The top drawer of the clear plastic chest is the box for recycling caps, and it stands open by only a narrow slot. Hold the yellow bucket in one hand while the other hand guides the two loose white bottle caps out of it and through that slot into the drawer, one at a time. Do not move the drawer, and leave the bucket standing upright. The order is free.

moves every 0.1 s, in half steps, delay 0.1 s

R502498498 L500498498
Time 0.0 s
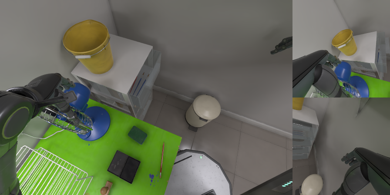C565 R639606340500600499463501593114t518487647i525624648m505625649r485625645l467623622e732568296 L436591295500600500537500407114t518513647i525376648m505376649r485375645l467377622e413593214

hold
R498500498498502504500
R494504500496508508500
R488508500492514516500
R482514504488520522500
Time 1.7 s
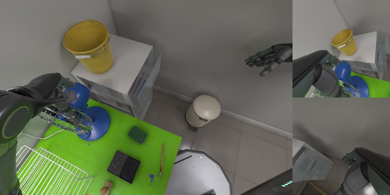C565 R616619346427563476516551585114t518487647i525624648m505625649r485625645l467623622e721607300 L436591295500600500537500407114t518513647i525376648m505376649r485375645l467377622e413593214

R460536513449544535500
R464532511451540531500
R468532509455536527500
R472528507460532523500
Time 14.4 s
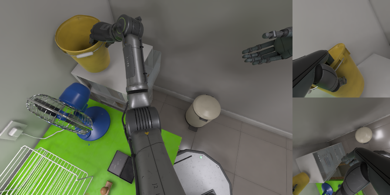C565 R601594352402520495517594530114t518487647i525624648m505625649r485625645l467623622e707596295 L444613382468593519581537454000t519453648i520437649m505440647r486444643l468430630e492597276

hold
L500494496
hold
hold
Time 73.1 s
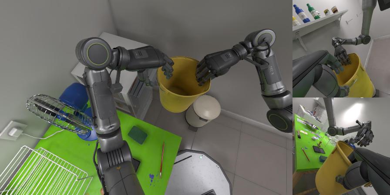C565 R558627332463592487415460466000t519546648i525565649m506559647r485558644l468561629e638628290 L507599320530595504411529464047t518476648i525412649m505412649r485412645l467409630e470611251

L549514471498494508500t500495500i500503500m500502500
Rm500496498 L541548475498494506500t500501500i500499500m499500500
L524578481498496504500m499500500
L508592488498498504500i500499500
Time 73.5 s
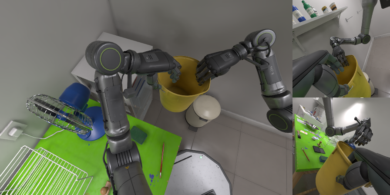C565 R558627332463592487415460466000t518546648i522565649m506559647r485558644l467561629e638628290 L514601316526596504412525461041t518473648i525414649m505414649r485412645l467410630e478615250

L502590490498498502500m501500500
L500580492
L502564492500498502500
L502548494
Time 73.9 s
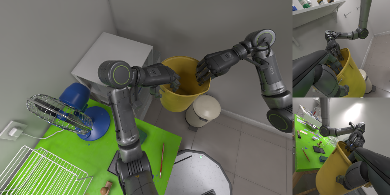C565 R558627332463592487415460466000t518546648i522565649m505559647r485558644l467560629e638628290 L515616314525597503412524459044t518475648i525413649m505413649r485412645l467410630e486623242

hold
hold
L500500498
Lt500497500i500503500m500503500r500504500l500502500
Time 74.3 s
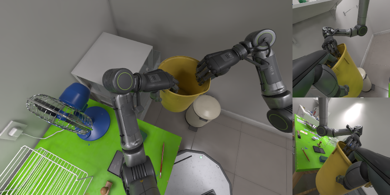C565 R558627332462592487415460466000t518546648i522565649m505559647r485558644l467560629e638628290 L516623314524597503412523459044t518475648i525413649m505413649r485412645l467410630e488625239

Lt500495500i500505500m500505500r500506500l500505500
Rt498531486i501479490l501498499 Lt500498500i500501500m500501500l500505500
Lt501488498i500506499m500503499
Rr500500501 Lt500499500i500502500m500501500
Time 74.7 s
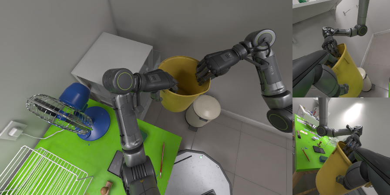C565 R558627332463592487415460466000t518546648i522565649m505559647r485558644l467561629e638628290 L515623314524597503412523459037t518471648i525417649m505417649r485417645l467414630e488625239

Lt500493498i500504499m500503499
Lt499504501i500499501m500500501r500502500l500501500
Ri502478490r500499499 Lt500499501i500502501m500503501r500505500l500504500
Li500503500m500504500r500506500l500505500
Lt500496501i500506500m500506500r500506500l500505500
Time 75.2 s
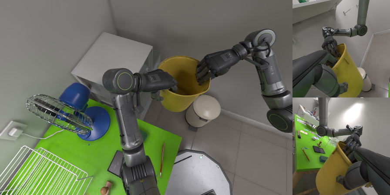C565 R558627332463592487415460466000t517546648i521565649m505559647r485558644l467561629e638628290 L515623314524597503412523459030t518467648i525420650m505419649r485420645l467417630e489625239

Rt500530487i504477490r501498499 Lt500495500i500506500m499506500r500506500l500505500
Lt500495500i501500500m499505500r500506500l500505500
Lt500494500i500499500m500506500r500506500l500505500
Lt500495500m500506500r500506500l500505500
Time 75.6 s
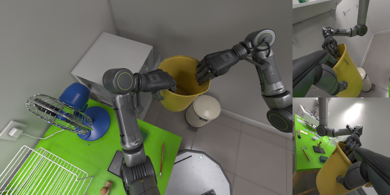C565 R558627332463592487415460466000t517546648i522565649m505559647r486558644l467561629e638628290 L516623314524597503412523459019t518462648i525424650m504427649r485428645l467424630e489625239

Ri501478490l501498500 Lt500495500i500499500m500505500r500506500l500505500
Lt500494500m500506500r500506499l500506500
Rt498531486i500480491 Lt500495500m500506500r500505499l500506500
Ri497483493 Lt500494500m500506500l501506500
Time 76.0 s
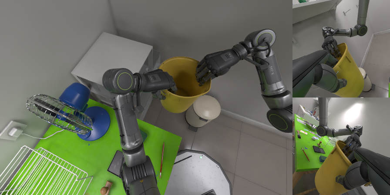C565 R558627332463592487415460466000t519545648i526564649m505559647r486558644l468562629e638628290 L515623314524597503412523459011t518456648i525422650m505433649r485435645l467429630e488625239

Ri495485493 Lt500493498i500505499m500502499r500497500l501500500
Lt502481492i499512497m501504497r500497500
Ri497482492 Lt504469484i499517494m501507495
Lt504469484i499515495m501509495
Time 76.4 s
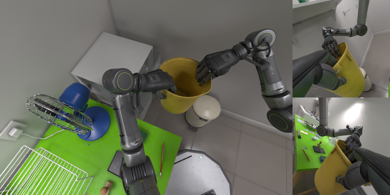C565 R559627332463592487415460466000t518545648i524564649m505559647r486558644l468562630e638628290 L515623314524597503412523459001t518451648i525428648m505436649r485436644l468433630e488625239

Ri500481492 Lm501512494l500501500
Lt503472486r500501500
Li500513495
Ri498483492r500498499 Ll500502499
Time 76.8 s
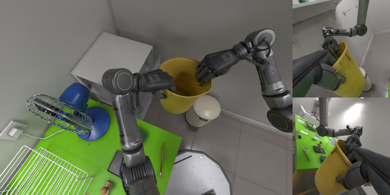C565 R559627332463592486415460466000t518545648i525564649m505559647r486558644l468562630e638628290 L515623314524597503412523459000t519448646i525431648m506436649r485435645l468433630e488625239

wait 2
R498498498502502500500t497520493i498490496m500498499r500499500l500498499
Rt499503499i500498500m500499500r500499500l500499500
Rt500499500i500501500m500501500r500501500l500501500
R500498496500500500500
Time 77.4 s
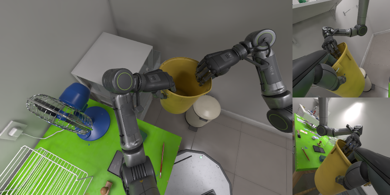C565 R558628332463592487414461467001t519543649i526564650m505559647r485559645l468562630e638628290 L515623314524597503412523459000t520448646i526431648m506436649r485436645l468434630e488625239

Rt500501500i500501500m500502500r500502500l500502500
Rt500501499i500501500m500502500r500502500 Lt501473487l501501500
Rt500498499i501504500m500504500r500504500l499504500 Lt499481492i499508497m499509496
Rt499495499i500508500m500510501r500509500l501506499 Lt499480492i499509497l502501500
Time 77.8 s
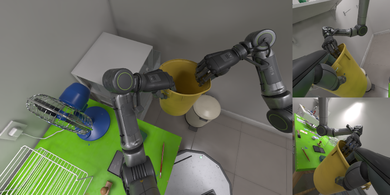C565 R558628332463592487414461467005t519541649i527566650m505561647r485560644l469564630e638628290 L515623314524597503412523459000t520448646i526430648m506437649r485436645l468434630e488625239

Rt499491499i499510500m500513502r500514500l500510500 Li499510496
Rt499489499i498510500m500514502r501510500l498514500 Lt500478490i499511496m501509495
Rt499494500r500511500l498512501 Lt501475488i499513495m501510495l500501499
Rt500499500 Lt500480491i500510496m501509495
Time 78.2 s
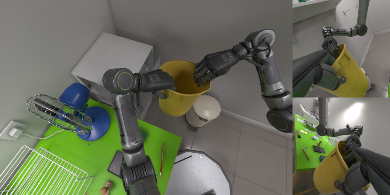C565 R558628332463592487414461467025t518533648i526576649m505575649r485573644l468575630e638628290 L515623314524597503412523459000t519448647i524430648m504437649r485436645l469434630e489625239

Rl500503500 Lt500482493i500509497l499500500
Rm499501500 Ll500499500
R502490498t500498500i500503500m499503500r500503500l500503500
R504472500502500494500t500495501i500506500m500506500r500506500l500506500 L500498496502500496500
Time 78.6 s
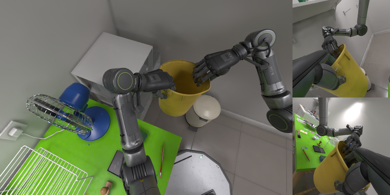C565 R558628332463592487414461467030t518531648i525579649m505579649r485580644l467583630e638628290 L515623314524597503412523459000t519449647i524430648m504437649r485436645l468433630e489625239

R506446504504500490500t500494501i500506500m500507500r500506500l500506500 L500498496504500492500
R510418508504500488500i500504500 L498498496506498490500
R514396512504500492500m500502500 L498498498506498490500
R518380514r500501500 L498498498506498490500t499482492l499500500
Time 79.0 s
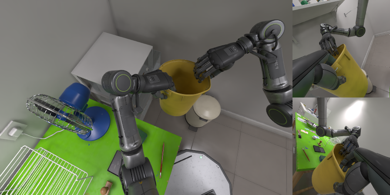C565 R559620333467594489413465466043t518526648i525586649m505586649r485586644l467589630e637625295 L516623314526596504412526459000t519448647i524430648m504437649r485436645l468433629e488626238

R520378514 L500498498504500492500t499481491i500510496
R518388512 Lt499482492
R514412508 Lt499481491
R508448504 Lt499482493i500509497
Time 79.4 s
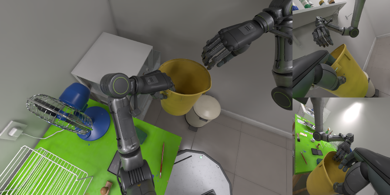C565 R563599336469594490412467466044t518525649i525586649m505587649r485587644l467589630e640616309 L516623314531595506414530459000t519449647i524430648m504437649r485436645l467432630e486626236

hold
hold
hold
R520496504498500504500 Lt499481491i500510496
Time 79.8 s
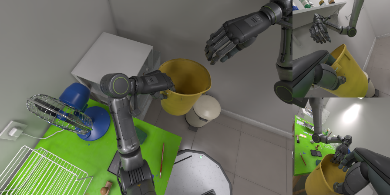C565 R564594337469594490412467466044t518525649i525586649m505587649r485587644l467589630e642612314 L515623314531595506414530459000t519449647i525430648m504437649r485436645l467432630e486626236

R538494513496500508500 L500496498502500498500t498483493i500509497
R558490521494500512500 L496482512516494496500
R563488525494500512500 L491466528530486495500
R565488525496500510500 L479450550536472497500
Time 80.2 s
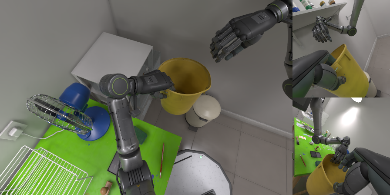C565 R570593339464593487414462466044t518525649i525586649m505587649r485587644l467589630e650611314 L515622315531594510415533459000t519449647i525430648m504437649r485436645l467432630e486626235

R561486525498500508500 L467442565530458497500t499479491i500510496l501501500
R556490521498500506500 L454444575520448498500t499476489i499512496m501510495l501502500
R548492519 L448450577512442500500t500473487i499514495m501511494
R542496515498500502500 L444462577506440500500
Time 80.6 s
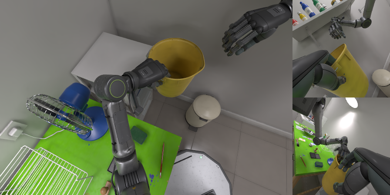C565 R580591344460590486416457467044t518525649i525586649m505587649r485587644l467589630e665606316 L509613327527591531427541446000t519449647i525430648m505437649r485436645l468432630e482626234

R536496513 L442472575502438500500i500515494m501512493l500502499
R532498511500502500500 L438480573500438500500
R526498509 L439486571500438502500
R524500506 L435490569500436502500
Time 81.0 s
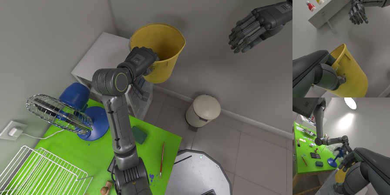C565 R585591346459590485416456468044t518525649i525586649m505587649r485587644l467589630e672603316 L500609339516591538447540426000t519448647i525431648m505437649r485436645l468433630e482624238

R522500506 L435492569500436502500
R520502504500500498500 L433494567502436500500
R516502504 L433496567502438502500
R514502504502500498500 L433496565502438502500
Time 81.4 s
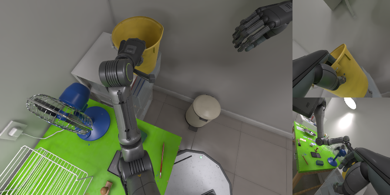C565 R590592348459590485416457468044t518525649i525586649m505587649r485587644l467589630e676601315 L487608353500592540481539410000t519448647i525431648m505437649r485436645l468433629e486622244

R512500502 L431498565502438502500
R512498502 L431498563502438502500
R510498500 L431498561502438502500
R508498500 L433498559502438504500
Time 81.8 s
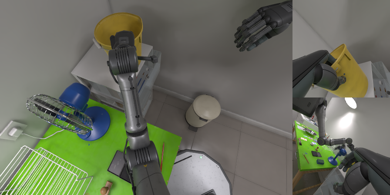C565 R592592349460591486415458468044t518525649i525586649m505587649r485587644l467589630e679600315 L474609364487592537514538409000t519448647i525431648m505437649r485436645l468433629e491619251

L435500557502436504500t498474488m501512494
R504496498 L435502555502436504500
R504496498 L435502555502436504500
L437502551502438504500
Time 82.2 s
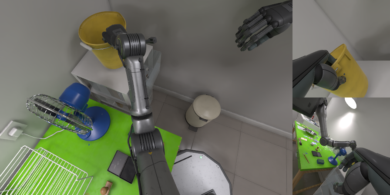C565 R593592350460591486415458468044t518525649i525586649m505587649r485587644l467589630e680599315 L464609373476592530542538418000t519449647i525431648m505437649r485436645l468433629e496613261

R502496498 L439502549502438504500
R500496498500500502500 L443502545500440504500
R500494498 L447502541500442506500
L457508531500452504500
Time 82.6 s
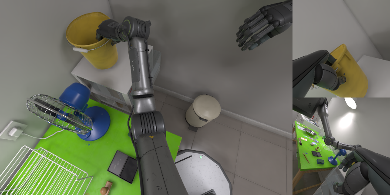C565 R594592350460590486415457468044t518525649i525586649m505587649r485587644l467589630e680599315 L453611382467592520568538437000t519449647i525431648m506437649r485436645l468433629e496602273

L468516521502462504500
R500496496 L482526510502476502500
L492534500
R500496496500500502500 L498534496
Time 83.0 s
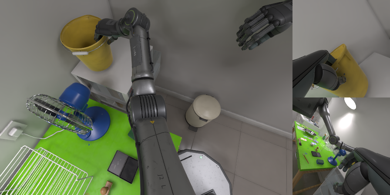C565 R594592350459590486416457468044t518525649i525586649m505587649r485587644l467589630e681599315 L446615387462592511581538456000t519449647i525431648m506437649r485436645l468433629e496590283

L500530494500500502500l501502499
L500518496
hold
hold
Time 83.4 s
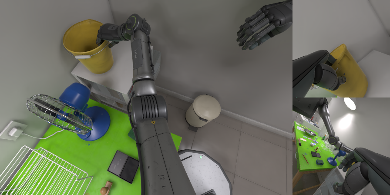C565 R594591350458590486416456468044t518525649i525586649m505587649r485587644l467589630e681599315 L446620387462592510582538457000t519448647i525431648m506437649r485436645l468433629e497590283

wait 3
R498498494
hold
hold
Lt498475489l500501500
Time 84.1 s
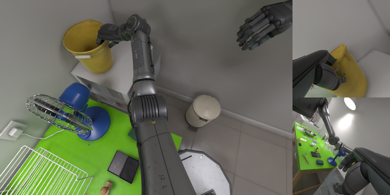C565 R594592350458590486416456468044t518525649i525586649m505587649r485587644l467589630e681599315 L447620387462592510581539457000t519448647i525431648m506437649r485436645l469433629e497590283

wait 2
L500500496t498486494i499508497m500507496l500501500
Lt500499500i500501500m500501500
Lt500501500i500499500m500499500r500499500l500500499
Ll500499500
R498498498 Lt499501499i500500499m500499499r500498500l500498500
Li500499500r500498500
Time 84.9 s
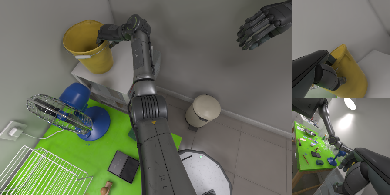C565 R594592350458590486416456468044t518525649i525586649m505587649r485587644l467589630e681599315 L447620387462592510581539457000t520450647i525429648m505435650r485436645l469433629e497590283

L498498496t499505500i500496500m500496500r500495500l500496500
Lt499514501i500489501m500490500r500490500l499492500
Lt499516501i500486501m500486500r500490500l499490500
Lt499515501i500487501m500487500r500489500l499489501
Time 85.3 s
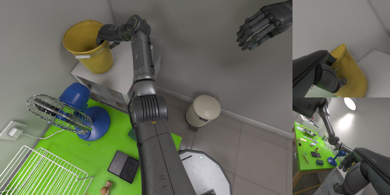C565 R594592350458590486416456468044t518525649i525586649m505587649r485587644l467589630e681599315 L447620387462592510581539457012t519456647i525423648m505430649r485430644l468427629e498590283

Lt500511500i500490500m499490500r500489500l499489501
Lt500506500i500495500
Lt500503500i500499500
Li500502500
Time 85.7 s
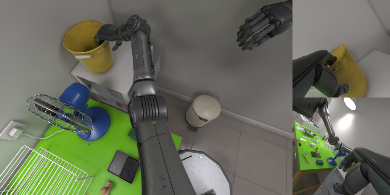C565 R594592350458590486416456468044t518525649i525586649m505587649r485587644l467589630e681599315 L447620387461592510581539457041t518471648i525409649m505416649r485417644l467415630e497590283

L500488496500500498500t500504500i500498500m500497500r500496500l500496500
L502468496496500494500t500505500i500497500m500495500r500495500l500495500
L502438494496500490500
L506408492494500490500i500501500
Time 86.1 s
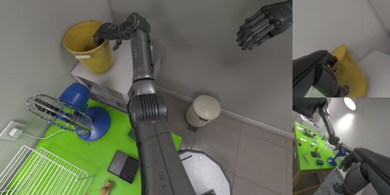C565 R594592350458590486416456468044t518525649i525586649m505587649r485587644l467589630e681599315 L447618387463592509582537456050t518477648i525407649m504411649r485411645l467409630e497590283

L512386490496500492500
L520374488i500503500
L532376487
L550388479
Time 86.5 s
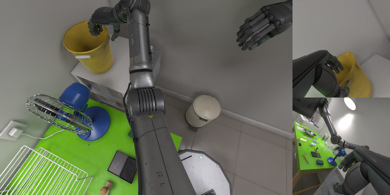C565 R594592350458590486416456468044t518525649i525586649m505587649r485587644l467589630e681599315 L449599386467594508583533456051t518478648i525409649m504410649r485410645l467408630e495584286

L560410477
L558434477
L544458483
L522476488
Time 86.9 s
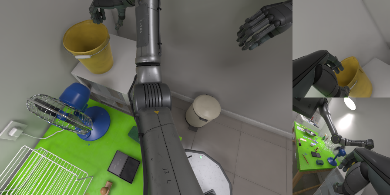C565 R594592350458590486416456468044t518525649i525586649m505587649r485587644l467589630e681599315 L459584382467594508583533456050t518478648i525410649m504410649r485410645l467408630e499582288

hold
L500496496
hold
hold
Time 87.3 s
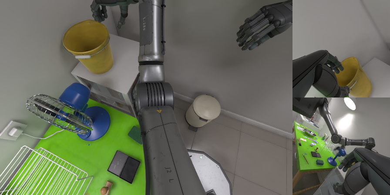C565 R594592350458590486416456468044t518525649i525586649m505587649r485587644l467589630e681599315 L461583382467594507584533456050t518478648i525410649m504410649r485410645l467408630e501581289

hold
hold
L498498496
hold
hold
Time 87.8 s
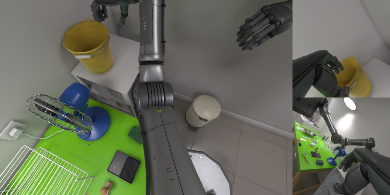C565 R594592350458590486416456468044t518525649i525586649m505587649r485587644l467589630e681599315 L461583382467594507583533456050t518478648i525410649m504410649r485410645l467408630e501581289

hold
hold
hold
hold
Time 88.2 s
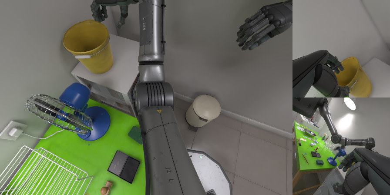C565 R594592350458590486416456468044t518525649i525586649m505587649r485587644l467589630e681599315 L461583382467594507584533456050t518478648i525410649m504410649r485410645l467408630e501581289

done
